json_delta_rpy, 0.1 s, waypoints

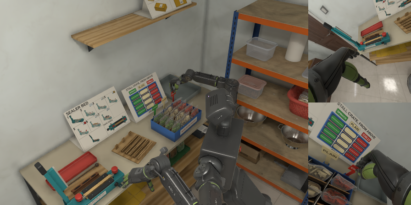R 468 -601 187, 11 -3 -99, 94 -32 11, 0, tips 15 40 124, 24 52 126, 6 52 125, -10 38 59, -21 39 55. L 307 358 345, 0 0 -100, -100 0 0, 96, tips 15 12 123, 21 -106 124, 4 -106 125, -13 -107 122, -28 -104 102. Base. Camera -59 1019 1361, 31 -74 -60, -93 -37 -4

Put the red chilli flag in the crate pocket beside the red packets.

{"right": {"position": {"x": 0.1, "y": 0.6, "z": 0.4}, "rotation": {"roll": 0.1, "pitch": 0.0, "yaw": -0.4}, "thumb": {"thumb_x": 0.0, "thumb_y": -1.8, "thumb_z": 0.1}, "index": {"index_x": 0.3, "index_y": 2.0, "index_z": 0.0}, "middle": {"middle_x": 0.0, "middle_y": 2.1, "middle_z": 0.1}, "ring": {"ring_x": -0.2, "ring_y": -0.1, "ring_z": -0.5}, "little": {"little_x": 0.6, "little_y": 0.1, "little_z": 0.2}}, "left": {"position": {"x": 0.3, "y": 0.3, "z": -0.2}}, "base": {"forward": 0.0, "left": 0.1, "turn_left": 0.0}}
